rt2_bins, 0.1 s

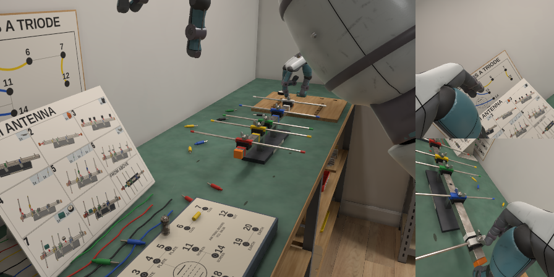R 631 -368 132, 0 0 -100, 73 69 0, 26, tips 21 27 153, 22 93 154, 9 54 92. L 626 547 452, 42 -7 -91, -89 16 -42, 119, tips 21 14 152, 30 -130 154, 6 -130 154. Base. Camera 286 1056 498, 42 -83 -37, -89 -45 0

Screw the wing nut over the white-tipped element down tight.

0 122 134 128 128 128 128 202 128 128 128 128 128 128 128 128 128 128 128 128 128 128 128 0 128 128 128 128 128 128 128 128 128 128 128 128
